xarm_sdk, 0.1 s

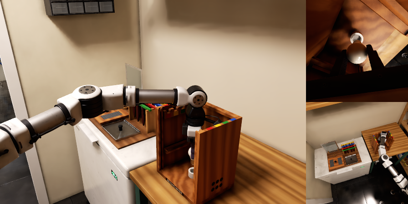R 837 -305 973, -1 -1 -100, -93 -37 2, 43. Base. Camera 102 -623 1504, 77 52 -38, 55 -83 -3
arm.set_servo_cartesian([837.1, -305.2, 973.1, 179.0, -0.4, -68.2])
arm.set_gripper_position(334)
base.move(0.0, 0.0, 0.0)

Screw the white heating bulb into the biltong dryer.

arm.set_servo_cartesian([839.0, -306.2, 956.8, 179.1, -0.6, -68.2])
arm.set_gripper_position(306)
base.move(0.1, 0.2, 0.0)
